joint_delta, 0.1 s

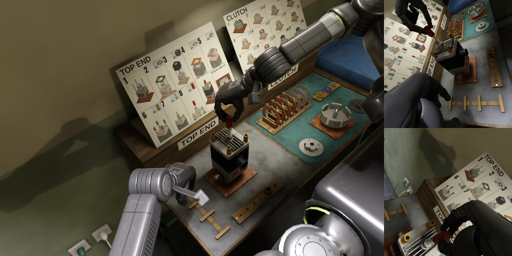R joints 115 28 -103 115 75 -61 64, 425 2 1158, 2 0 -100, 86 51 1, 11, tips 16 32 124, 24 59 125, 6 57 125, -10 43 56, -22 42 51. L joints 99 82 -97 129 101 -54 -16, 337 238 1091, 0 0 -100, -50 87 0, 20, tips 15 -22 124, 15 -71 125, 6 -44 74, -10 -40 66, -21 -39 60. Torso joints 393. Base. Camera -42 435 1787, 58 -37 -72, -62 -78 -10

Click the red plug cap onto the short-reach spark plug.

R496501496505488502507489t501512497i499494498m500494497r500500499l500500500 L500500500500500500500499t500500500i499501500m500500500r500500500l500500500 B500500500
